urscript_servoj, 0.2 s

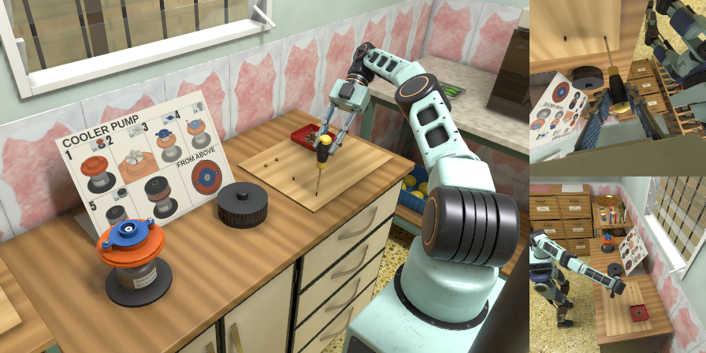R joints 55 83 52 27 164 -116 50, 488 -289 1030, -14 75 -64, -98 -19 -1, 33. Torso joints 446. Base. Camera -81 547 1637, 56 -59 -59, -71 -70 3
servoj([0.9671, 1.4463, 0.9111, 0.4637, 2.8695, -2.0185, 0.8749])
rq_move(195)
set_torso([0.446])
set_base([0.000, 0.000, 0.0000])

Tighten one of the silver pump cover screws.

servoj([0.9691, 1.4442, 0.9055, 0.4848, 2.8591, -1.9957, 0.8782])
rq_move(205)
set_base([0.000, 0.000, 0.0001])
